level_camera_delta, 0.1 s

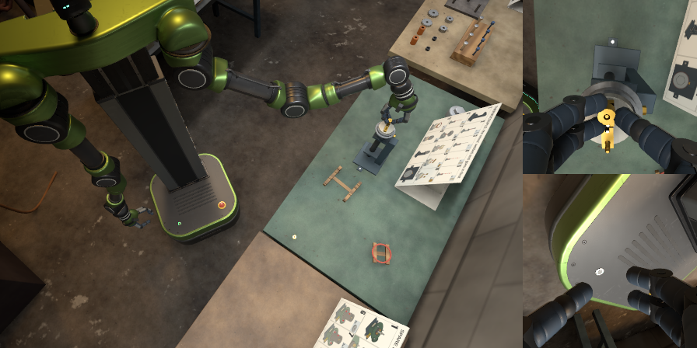R -644 1638 464, 47 84 26, 22 -40 89, 29, tips 0 -24 145, 12 23 147, -12 23 146. L 477 1019 667, 0 100 0, 83 0 -56, 6, tips 0 12 145, 12 -11 147, -12 -11 146. Base. Camera 2042, -2 92 40, 100 2 0

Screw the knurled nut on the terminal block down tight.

R500500500500500500499i500500500m500500500 L500498498498561498494t500492497i500506498m500505498 B500500500
